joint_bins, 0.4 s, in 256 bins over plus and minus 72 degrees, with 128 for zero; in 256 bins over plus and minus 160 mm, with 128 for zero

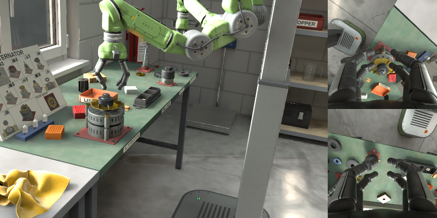R joints 34 -24 79 60 116 152 -21, 397 -412 242, 0 0 -100, -24 97 0, 23, tips 18 -19 146, 18 20 147, -18 19 146, -18 -19 147. L joints 32 -19 69 68 71 -160 -109, 406 402 238, 1 0 -100, 83 55 0, 35, tips 18 25 147, 18 -25 147, -18 -25 146, -18 25 146. Torso joints 777. Base. Camera -118 1477 614, 27 -89 -36, -94 -32 8

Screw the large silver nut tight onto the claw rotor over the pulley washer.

128 128 128 128 128 128 128 47 128 128 128 128 128 128 128 128 128 128 128 128 130 127 129 128 129 127 127 70 128 128 128 128 128 128 128 128 128 128 128 128 128 128 128 128
